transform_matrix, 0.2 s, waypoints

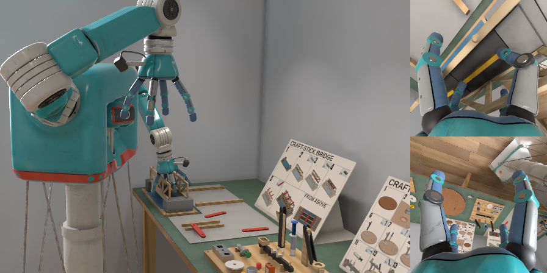R 309 -371 480, 0 0 -100, 0 100 0, 126, tips 0 -73 123, 72 0 123, 0 72 123, -72 0 123. L 170 495 64, 17 11 -98, 46 -89 -2, 75, tips 0 47 123, 75 0 122, 0 -42 123, -75 0 122. Base. Camera 541 -1416 633, -12 98 -18, 99 13 2
right matrix: -1.000 -0.001 -0.001 0.309 -0.001 1.000 0.000 -0.371 0.001 0.000 -1.000 0.480; gripper: 0.126; thumb: 0.000 -0.073 0.123; index: 0.072 0.000 0.123; middle: 0.000 0.072 0.123; ring: -0.072 0.000 0.123
left matrix: 0.869 0.462 0.175 0.170 0.450 -0.887 0.108 0.495 0.205 -0.015 -0.979 0.064; gripper: 0.075; thumb: 0.000 0.047 0.123; index: 0.075 0.000 0.122; middle: 0.000 -0.042 0.123; ring: -0.075 0.000 0.122
base: 0.000 0.000 0.000

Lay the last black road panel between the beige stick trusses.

right matrix: -1.000 0.000 -0.001 0.309 0.000 1.000 0.001 -0.371 0.001 0.001 -1.000 0.480
left matrix: 0.870 0.462 0.174 0.170 0.449 -0.887 0.108 0.495 0.204 -0.016 -0.979 0.064; gripper: 0.078; thumb: 0.000 0.049 0.123; middle: 0.000 -0.044 0.123
